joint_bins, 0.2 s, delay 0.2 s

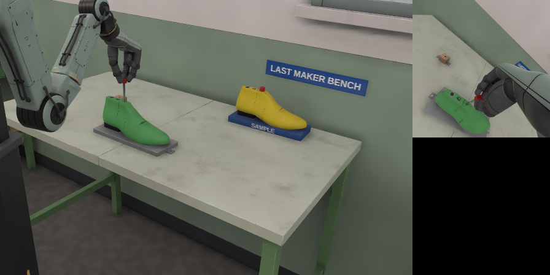R joints 7 8 128 -10 -102 8, 549 -80 216, -3 -3 -100, 93 -37 -2, 9, tips 19 39 148, 31 68 150, 8 68 149, -13 52 67. Torso joints 760. Base. Camera -720 -626 650, 89 18 -43, 22 -97 5

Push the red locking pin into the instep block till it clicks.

128 127 127 128 130 128 0 128 128 128 128 128 128 128 128 128 128 128 128 128 128 128 128
